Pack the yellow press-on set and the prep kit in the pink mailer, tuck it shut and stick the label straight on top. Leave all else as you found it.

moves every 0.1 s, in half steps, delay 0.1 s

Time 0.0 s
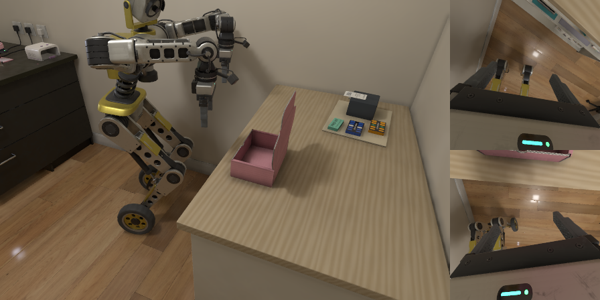C534 R488615464500600500491500400110e416563457 L503618565500600500491500400110e494573636

hold
E509500
E532502
E565504
E598505
E624507
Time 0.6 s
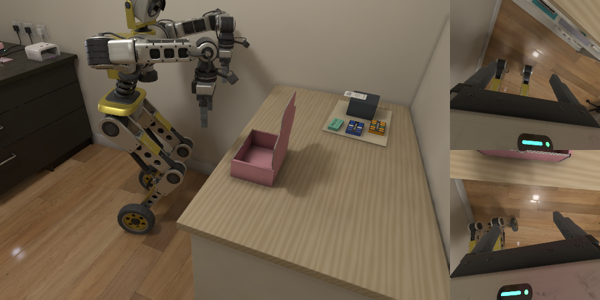C534 R488615464500600500491500400110e416563457 L503618565500600500491500400110e494573636

E637507
E636507
E620506
E591505
E555503
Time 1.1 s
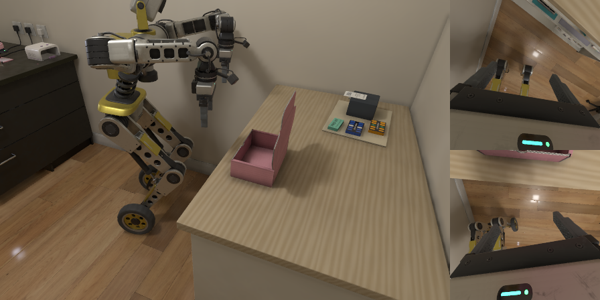C534 R488615464500600500491500400110e416563457 L503618565500600500491500400110e494573636

hold
hold
hold
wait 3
B500500499
B500500491
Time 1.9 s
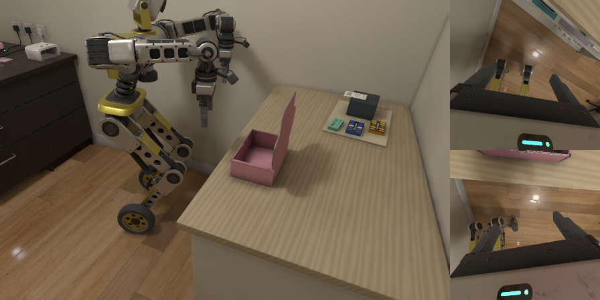C534 R488615464500600500491500400110e416563457 L503618565500600500491500400110e494573636

B500500476
R498500499 B500500458
L499500497 B500500445
R496500498 B500500436
B500500433
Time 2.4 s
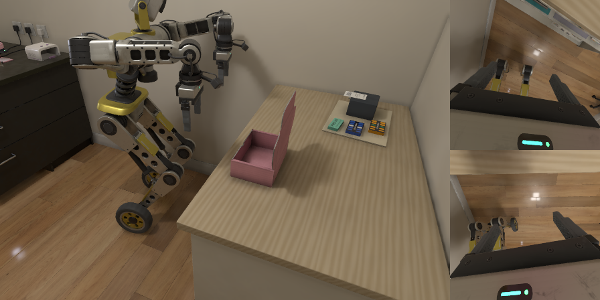C534 R474615456500600500480500402110e402563457 L501618554500600500480500402110e499573625

B500500435
B500500442
L500500500 B500500453
R502500500 B500500469
B500500486
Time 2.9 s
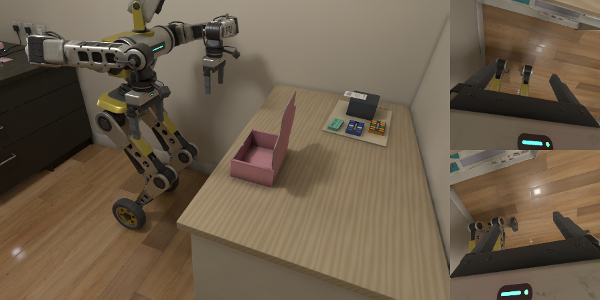C534 R443615443500600500459500409110e373563460 L491618532500600500459500409110e506573602

R504500500 L502500502 B504500492
B512500485
B522499472
R500502498 B531499460
B539498449
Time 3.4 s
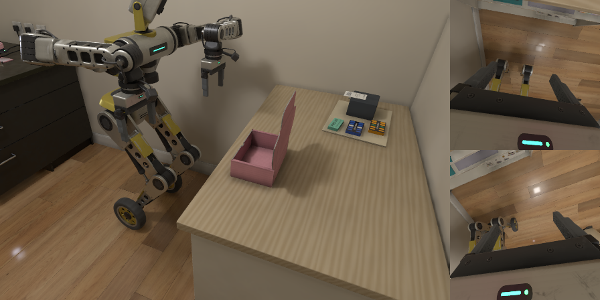C534 R438615439500600500453500412110e370563461 L492618525500600500453500412110e512573593

R498500500 B546498440
L500500498 B551497433
B555497428
L498500498 B558496424
B559496423
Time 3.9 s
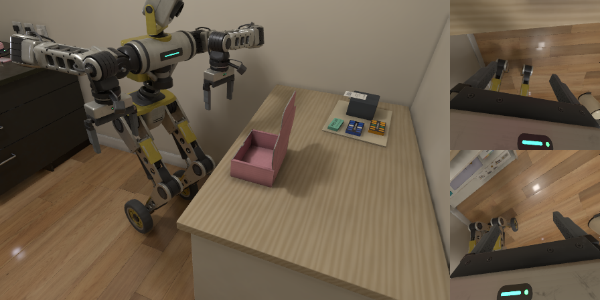C534 R425615421500600500434500425110e364563459 L498618493500600500434500425110e532573555

B558495423
R498500501 B555496426
B552496431
B547497439
R500500500 B540498447
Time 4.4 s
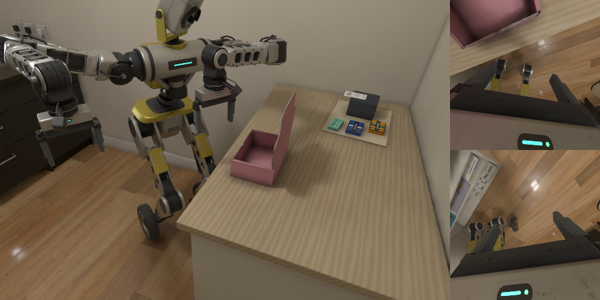C534 R405615405500600500415500447110e356563458 L494618453500600500416500446110e545573503

R500500500 L501500502 B532499456
B524499467
B516500480
R502500499 B507500492
R503498501 L501498502
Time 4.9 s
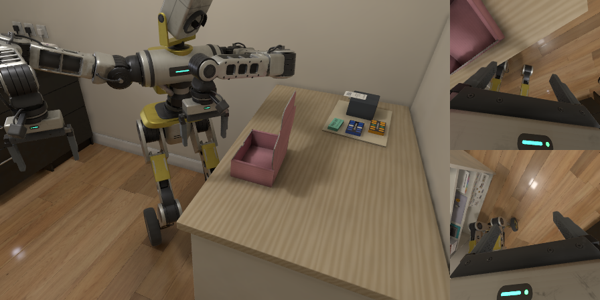C534 R393616398500600500409500459110e352563458 L488618434500600500409500459110e545573475

L501498502
hold
hold
L518502519500494500500
L541504543500488500500
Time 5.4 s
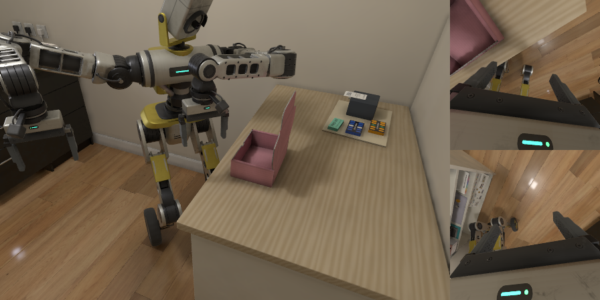C534 R393615398500600500408500460110e352563458 L488618433500600500408500460110e546573475

L566504566500482500500
L582506582500476500500
L590506591500474500500
L591506593503474501500
L591506593503472501500
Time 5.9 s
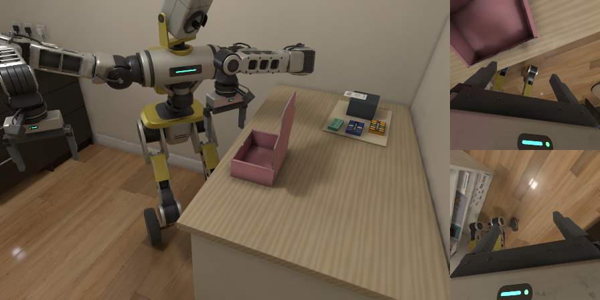C534 R393615398500600500408500460110e352563458 L506619451500600499417499444110e566574490

L591506593502472499500e571510616
L591506593502474499500e559508627
L591506593502474499500
L591506593502474499500
L591506593502472499500
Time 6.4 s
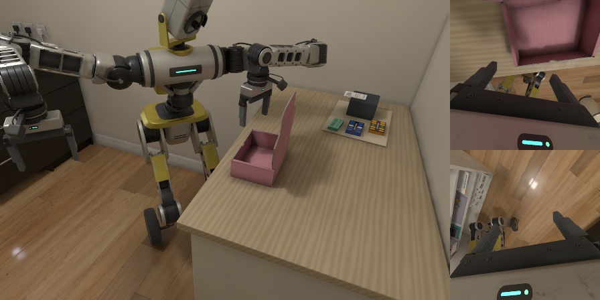C534 R393615398500600500408500460110e352563458 L528621473500600500431500427110e584578522

L591508593502472499500
L592506590500474500500
L596506585500476500500
L600504577502478499500
L610502559502484499500
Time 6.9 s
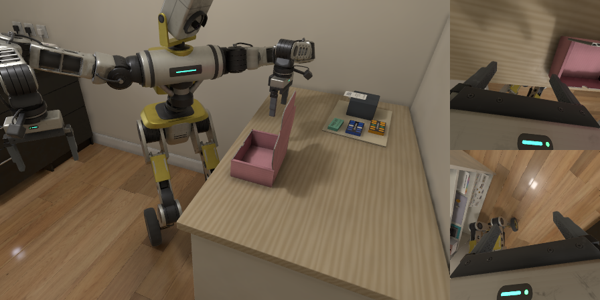C534 R393615398500600500408500460110e352563458 L555623499500600499453499411110e583588564

L616500540501492502500
L598498513491488508500
Re498500501 L570492486476476518500e486514522
L535484459462458533500
L510474440453444544500
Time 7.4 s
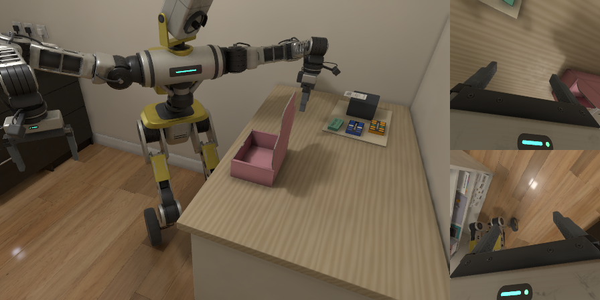C534 R393615398500600500408500460110e352563458 L579623508495600494465493406110e575592579

L501462434449440549500
L504450435449438553500
L511442437451438557500
L521434442454438557500e482522520
L533428449456440561500
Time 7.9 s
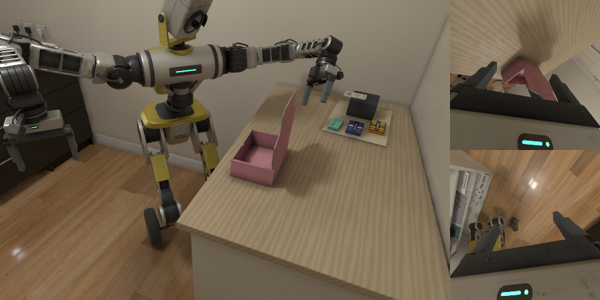C534 R393615398500600500408500460110e352563458 L582613492471578444528451417110e571595586

L540424456457442565500
L551424465460442566500
L561422473460444566500
L571426481459446568500e490512509
L580432490460448570500e491510508
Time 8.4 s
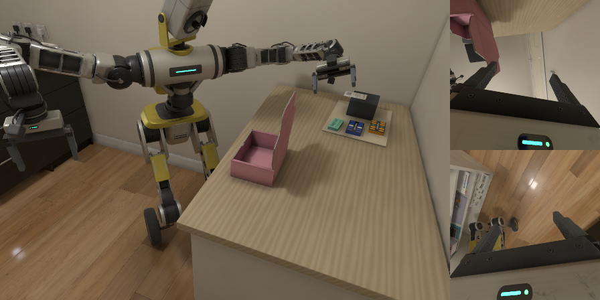C534 R393615398500600500408500460110e352563458 L594591479484527405592469475110e567599590

L588438501460448570500e493500507
L593446510460450570500
L599458518462450572500
L602468523462452572500
L598480531459454568500
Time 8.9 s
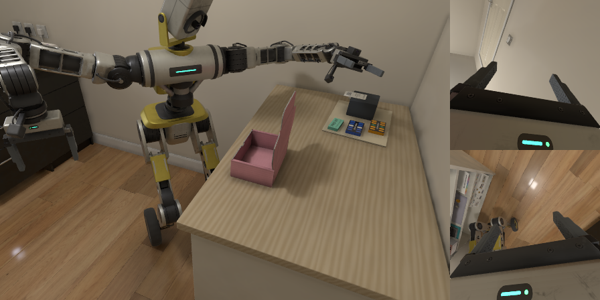C534 R393615398500600500408500460110e352563458 L618576480525494403591535522110e566596591

L596492534461456567500
L592506539461456567500
L590518541460454570500
L586530546459452571500
L577542547459450571500e514460474
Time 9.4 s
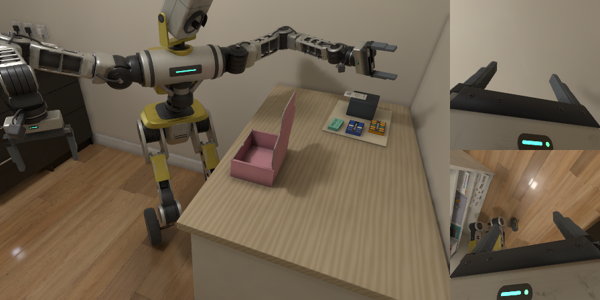C534 R393615398500600500408500460110e352563458 L644575489568493427537589525110e567579590

L566552547459450571500e517476472
L555560545462452572500e518488473
L542566544462450572500
L530570540462448572500
L515572536463448571500
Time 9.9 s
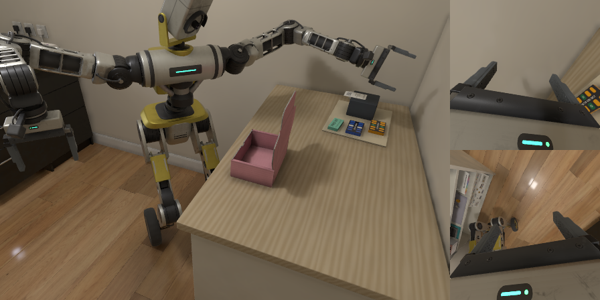C534 R393615398500600500408500460110e352563458 L661589502589526462467594489110e571573582

L504570531463446571500
L491564526465446570500
L480560521466446571500
L472552516467446573500
L467546512469448572500
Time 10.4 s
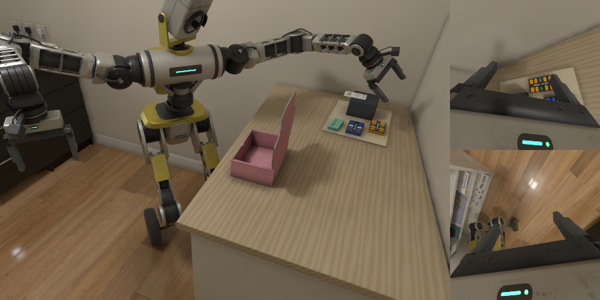C534 R393615398500600500408500460110e352563458 L661607510568572485437546438110e579582572

L476550511475456563500
L491556511480466549500
L507558507488480529500
L520550508
L516532506
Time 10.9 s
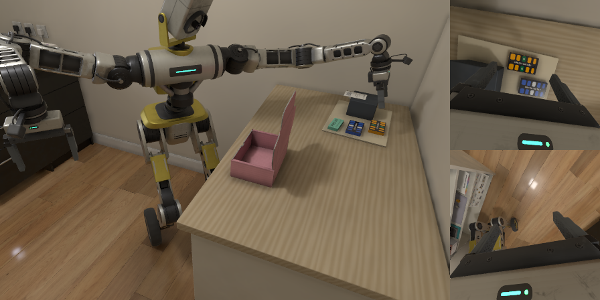C534 R393615398500600500408500460110e352563458 L657621512528595484452500412110e585593558

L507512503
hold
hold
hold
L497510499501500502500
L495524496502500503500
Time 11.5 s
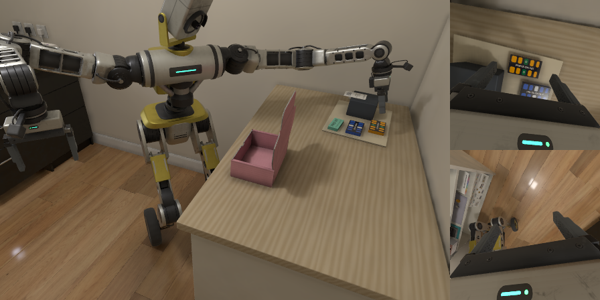C534 R393615398500600500408500460110e352563458 L659625513529595485453500412110e585594558

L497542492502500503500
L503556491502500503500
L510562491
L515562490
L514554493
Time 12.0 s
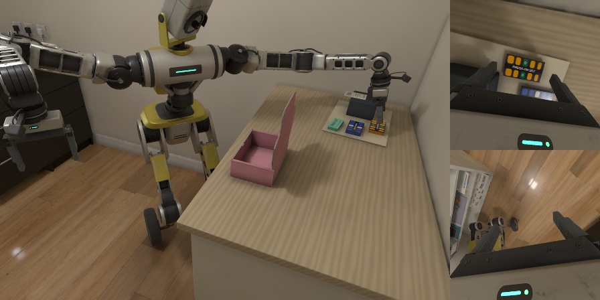C534 R393615398500600500408500460110e352563458 L660637511526596486453500412110e585597556

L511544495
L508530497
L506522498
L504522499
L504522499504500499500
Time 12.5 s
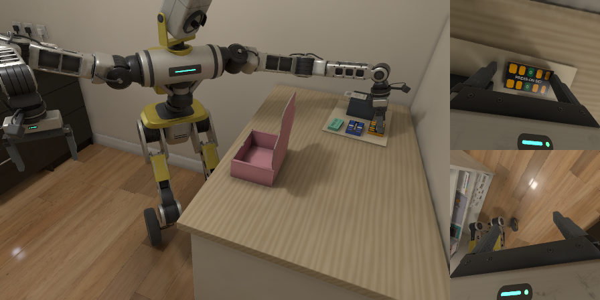C534 R392615398500600500408500460110e352563458 L662645510526595484453498412110e585600552

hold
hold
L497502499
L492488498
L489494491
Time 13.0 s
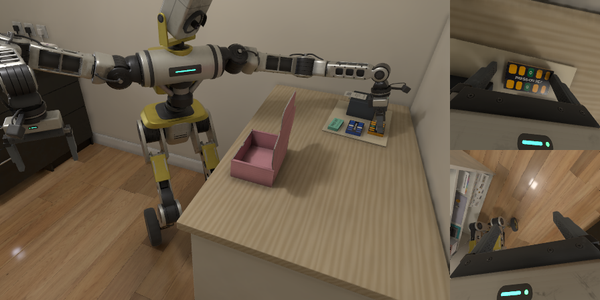C534 R392616398500600500408500460110e352563458 L662645510525596484452497412110e585600553

L492506484e502496499
L496520483
L501522490
L503524493
hold
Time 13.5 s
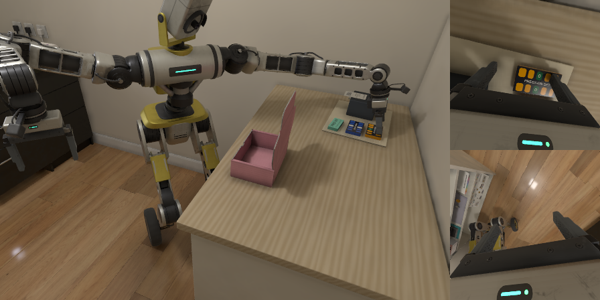C534 R392615398500600500408500460110e352563458 L660645508526595485453499412109e585599553

hold
hold
L497504495
L489490495
L478486481
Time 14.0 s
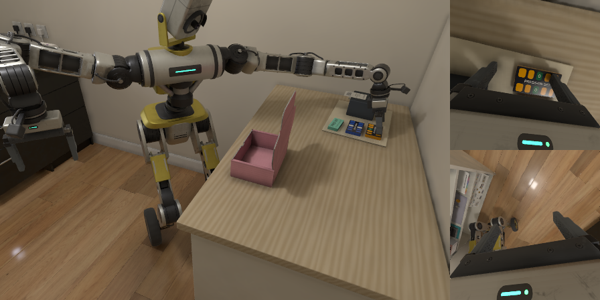C534 R392615398500600500408500460110e352563458 L660645507525596484452498412110e585599553

L470490470
L480508470
L494520480
L501522490
L504522495
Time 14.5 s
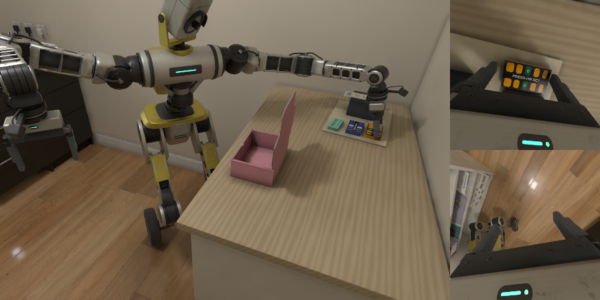C534 R392615398500600500408500460110e352563458 L655644502526596486453500412110e585599554

L506522498
L508520504
hold
hold
hold
